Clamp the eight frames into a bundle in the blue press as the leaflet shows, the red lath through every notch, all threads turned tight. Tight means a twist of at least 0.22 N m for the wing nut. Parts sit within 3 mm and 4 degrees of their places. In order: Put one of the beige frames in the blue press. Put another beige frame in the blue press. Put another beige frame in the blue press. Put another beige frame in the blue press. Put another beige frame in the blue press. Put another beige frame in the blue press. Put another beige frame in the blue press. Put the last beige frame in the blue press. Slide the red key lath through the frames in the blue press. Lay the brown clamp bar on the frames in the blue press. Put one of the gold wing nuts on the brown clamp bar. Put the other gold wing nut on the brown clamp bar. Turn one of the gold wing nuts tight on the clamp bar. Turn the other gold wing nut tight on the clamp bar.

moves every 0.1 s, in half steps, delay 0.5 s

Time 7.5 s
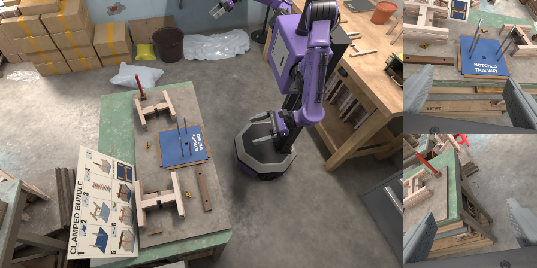C556 R512681588421552468481529594094e630687624 L547686377414550502498492600094e599602437

hold
B500500503
B500500511
B500500523
R499500497 L501500498 B500500535
B500500546
L502500496 B500500555
R499500497 B500500564
L503500499 B500500571
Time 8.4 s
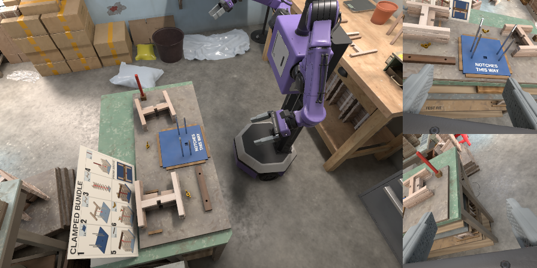C556 R511681586422552467479529593094e628687625 L549686376414550501496492600094e600602437

L503500499 B500500578
R500498497 B500500582
B500500585
B500500586
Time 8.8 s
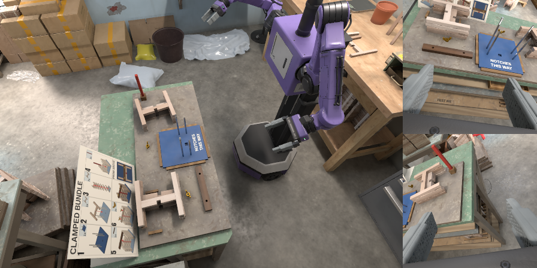C556 R500681569427552456467529590094e613687624 L566686366414550490483492598094e607602434

R500500500 B500500586
B500500584
B500500580
B500500574
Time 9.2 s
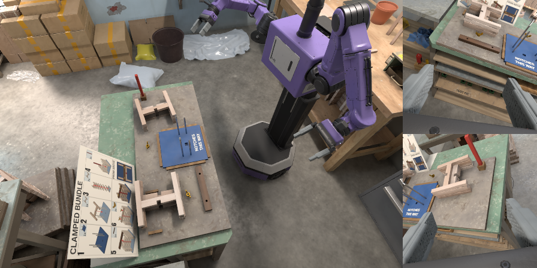C556 R487681539438552442448529581094e587687618 L596686356418550471462492592094e621601431

R501500502 B500500567
B500500558
B500500549
R499500503 L498500501 B500500539
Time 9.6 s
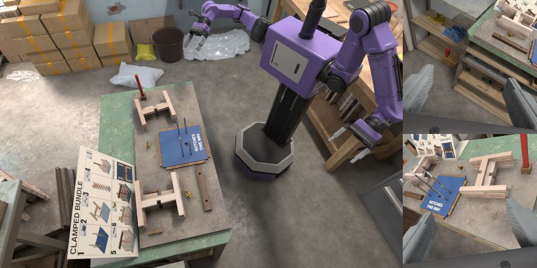C556 R481681505453552429431529566094e559686604 L630686352427550453442492581094e637601431

B500500528
R499500503 L497500499 B500500515
R499500504 L496500499 B502500505
B509500500
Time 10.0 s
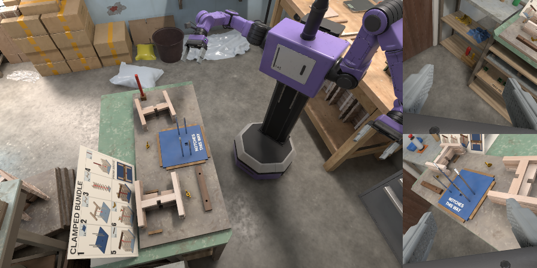C556 R482681478467552421420529553094e540687589 L656686355437550441428492569094e649601434

L498500501 B521500499
B533500500
B544500500
B553500500
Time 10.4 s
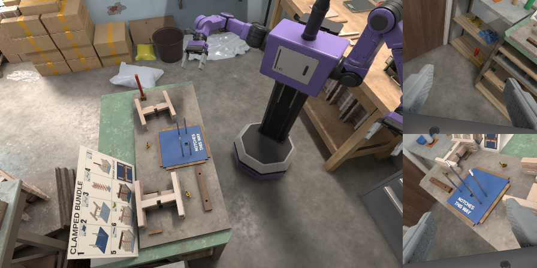C556 R484681468473552419417529547094e532687581 L666686357441550436423492564094e654602436

B562500500
B567500500
B571500500
B572500500
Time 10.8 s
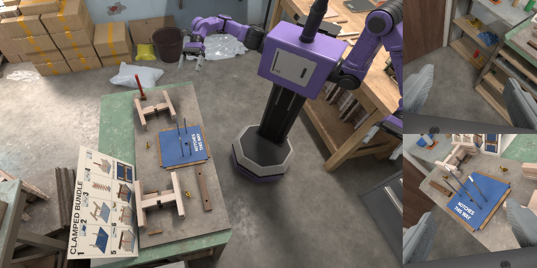C556 R479680462472552419416529547094e528687576 L661686350441550436423492564094e650602430

R499500498 L499500498 B572500500
B568500500
B563500500
B556500500
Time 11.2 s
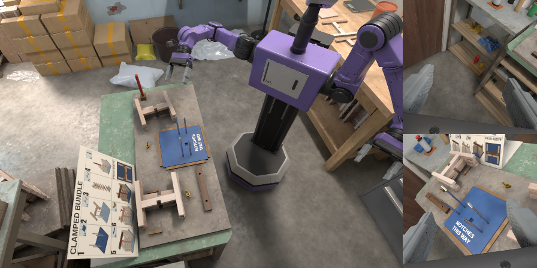C556 R463681442472552419417529547094e514687557 L645686330441550436423492564094e636602411

B548500500
B538500500
B526500500
B514500500
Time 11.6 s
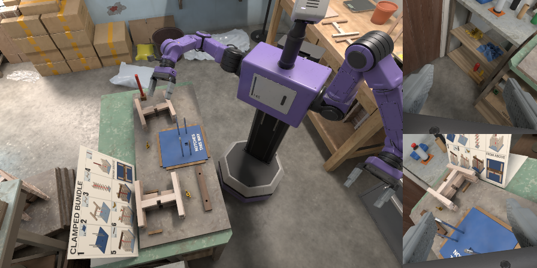C556 R446681418473552419417529547094e497687534 L628686307442550436423492564094e618602389

B504500496
B500500486
B499500470
R499500503 L498500501 B500500454
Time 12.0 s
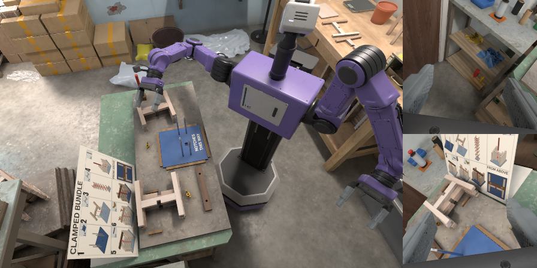C556 R434681403473552419417529547094e485687518 L617686292442551436423492564094e606602373

L493502498 B500500441
L493500498 B500500432
R500500504 B500500425
B500500421
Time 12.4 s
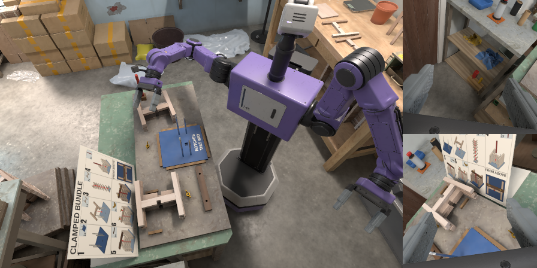C556 R433681406471552420418529549094e484687516 L613686290440550438425492565094e604602370

B500500421
B500500424
B500500430
B500500439
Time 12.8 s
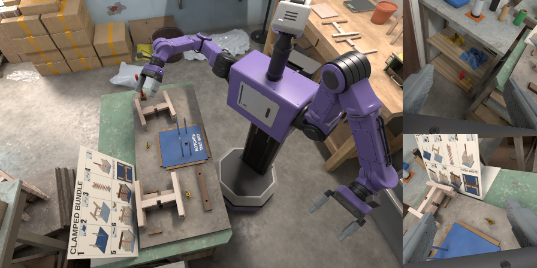C556 R431681430458552426427529562094e498687530 L588686286431550448437492577094e594602367

R501498499 B500500451
L503500500 B500500465
B500500481
R498500496 L503500497
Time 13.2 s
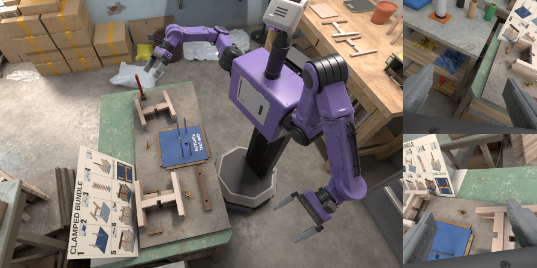C556 R434681463443552437442529576094e521687545 L557686288421550465455492589094e580602365

L503500497
R498500496
hold
L501500501
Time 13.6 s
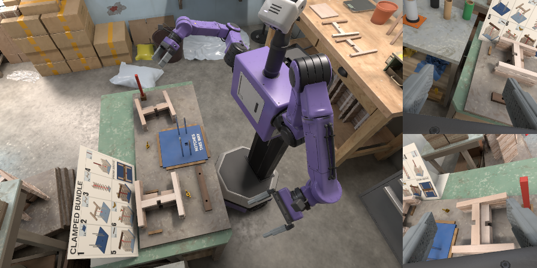C556 R440681481435552444452529583094e539687552 L539686292417550475467492594094e570602365

hold
hold
hold
E498500
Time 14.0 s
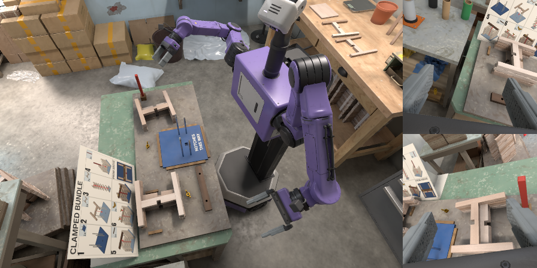C556 R440681481435552445452529583094e540687553 L539686291417550475467492594094e570601365

E481502
E453506
E422510
E404513
E408512
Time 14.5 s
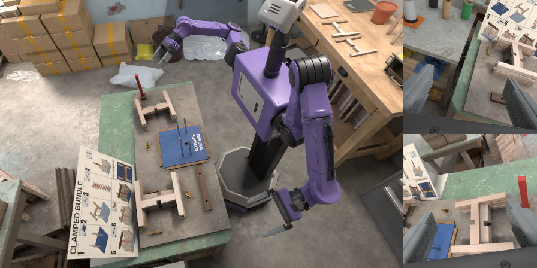C556 R440681480435552445452529583094e539687552 L539686292417550475467492594094e570601365

E433509
hold
hold
hold
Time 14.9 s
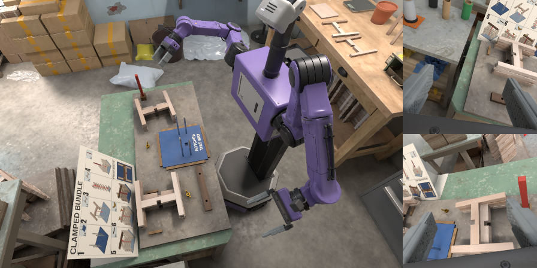C556 R440681481435552445452529583094e539687552 L539686292417550475467492594094e570601365

hold
hold
hold
hold
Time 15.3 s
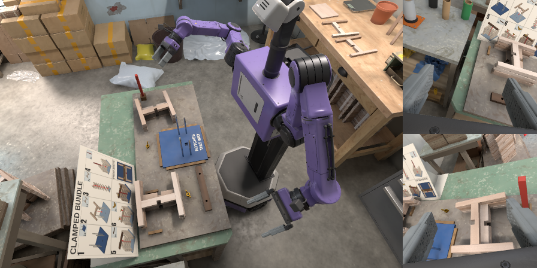C556 R440681481435552445452529583094e539687552 L539686292417550475467492594094e570601365

L498500499
L494502498499502498500
L485506496495506495500
L474512495492512490500e494502492
L462518494489516487500e493502488
L452522493486520484500e492502485
L438526493482524481500e484504483
L424528496479530480500e482506481
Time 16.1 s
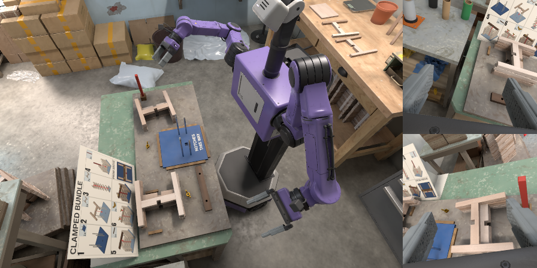C556 R440681481435552445452529583094e539687552 L539686292417550475467492594094e570602365

L409532500477534479500e479508480
L395534507472538480500e477510477
L379536517470542481500e475510477
L366534530465548484500e473512476
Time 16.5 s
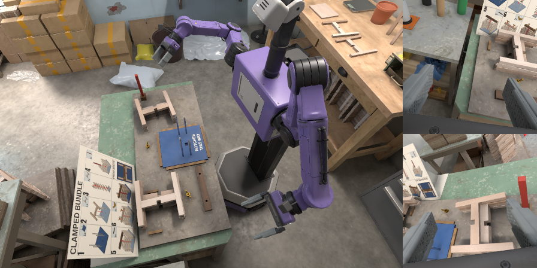C556 R440681481435552445452529583094e539687552 L533689290419555479475500597094e568602363

L351530547464550488500e472514474
L338526564461554492500e472514474
L326518584460554495500e472516472
L319508602460554502500e473518470
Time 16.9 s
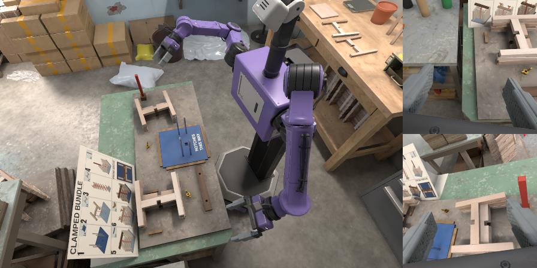C556 R440681481435552445452529583094e539687552 L517694290424563487496515599094e564603359

L318500614459550507500e472522466
L327500611460542512500e470528450
L347504591462528510500e470538434
L375512566465514505500e472546420
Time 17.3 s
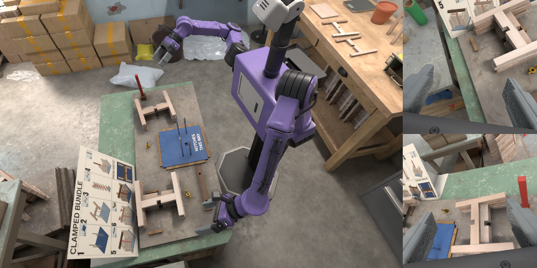C556 R440681480435552445452529583094e539687552 L491700297427568495527535589094e559606355

L404512542471504498500e475554415
L428510528478500490500e479558416
L448502517484498483500e484560421
L469500508490500475500e489564425
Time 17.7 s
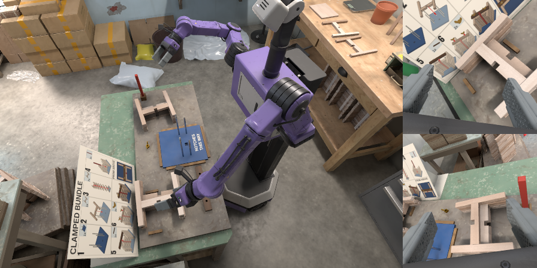C556 R440681481435552445452529583094e539687552 L459702315425567501551556565094e553610349

L490500499498502468500e496566429
L513504491506504462500e502568430
L533508486515508459500e508568432
L550510483522512458500e515566436
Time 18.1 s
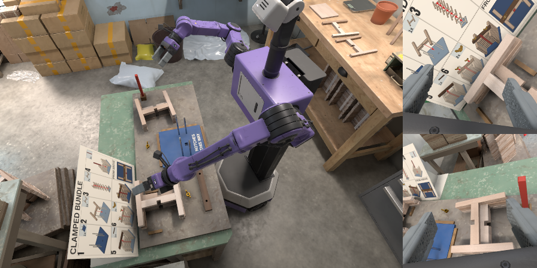C556 R440681481435552445452529583094e539687552 L439704325425566493555567550094e549619335

L563508482529516460500e520566441
L571502484535522464500e525564447
L574494487542524468500e527560453
L573484489544526475500e527552460
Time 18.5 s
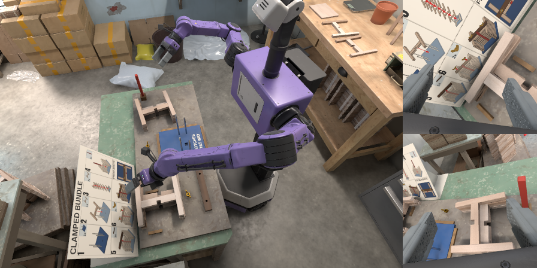C556 R440681481435552445452529583094e539687553 L436704326439578491566557548094e548630322

L572476488545526481500e528550464
L566470487542526489500e525544469
L561466488541524494500e524540473
L556464486538522498500e524532480
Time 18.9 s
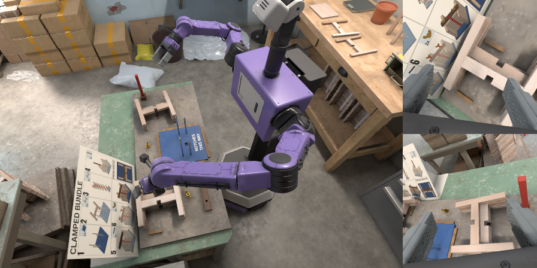C556 R440681481435552445452529583094e539687552 L446705323460591510582531549094e551642311

L549464486535518501500e519528482
L541468486531516502500e518522488
L532472488524512504500e515518490
L523480492518508503500e510516492
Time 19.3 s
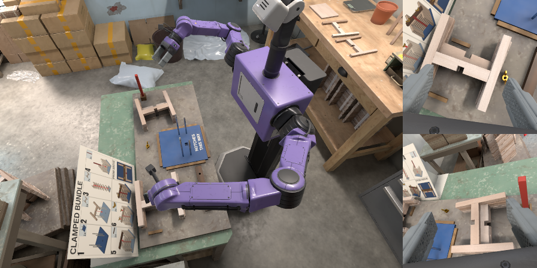C556 R440681480435552445452529583094e539687552 L459702320475588540591508540094e556651304

L516486496512506503500
L509494498
hold
hold
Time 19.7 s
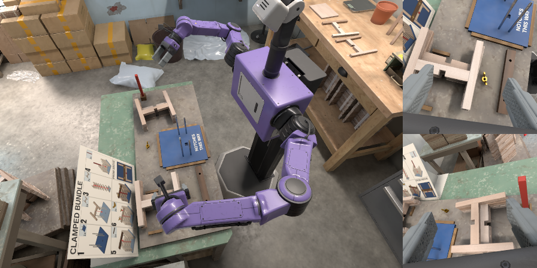C556 R440681480435552445452529583094e539687552 L468695318480577561595501530094e561657300

R500506500499504496500 L500512500
R498512499500512492500 L500528500502500499460
R498526499498522483500 L500558500502500499460
R496536499499532475460 L500582500504500499460
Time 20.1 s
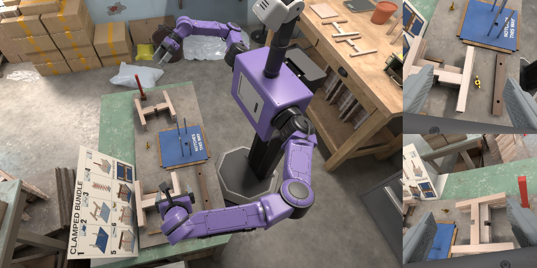C556 R440681480435552445452529583094e539687552 L471692316481571568597501526094e563659299

R496548499497540466460 L500606500504500501488
R494554498498548462460 L499618502506500502500
R496560499499552458500 L499612502506498502500
R496560499499552458500 L500596500
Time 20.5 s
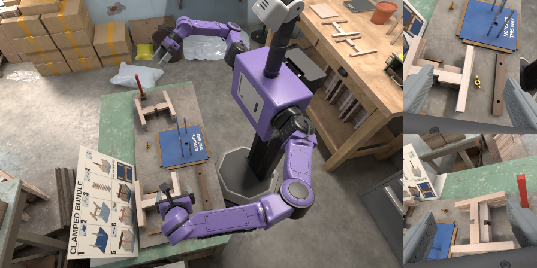C556 R440682481435553446455530584094e539686553 L471694317482571568597500526093e563659299

R498560499497552458500 L500566500
R501560498497552458500 L500540500
R501560498497554458500 L499516502500500500500
R501558498499552458500
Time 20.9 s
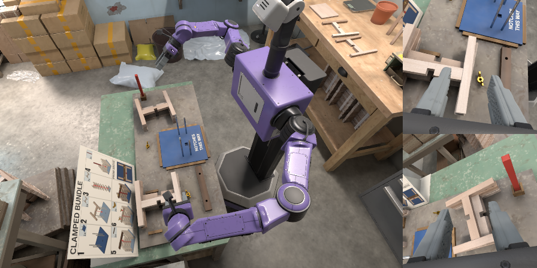C556 R439689480435565460481537591051e535682553 L471711317482569570597499526050e562666298

R501556496499552458500
R503558495497552458500
R506558493497552458500
R506556493497552458500
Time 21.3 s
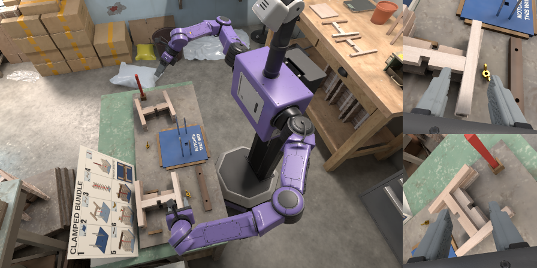C556 R438700480444580479521538590051e523677552 L471725317481567572596499526050e561671298

R506556493499550458500
R504554493498548462500
R504550493499542466500
R503542495499532475500
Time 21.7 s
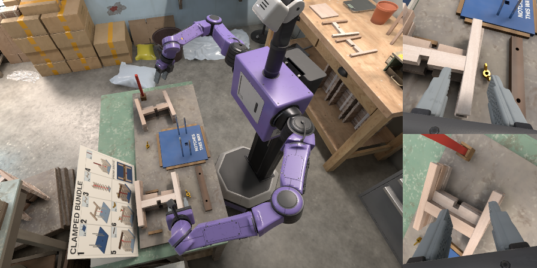C556 R438711479463593493558529576051e511673548 L471725317481567572596499526050e561671298

R503532497498520483500
R501522498498510491500
hold
R500504500500502500500
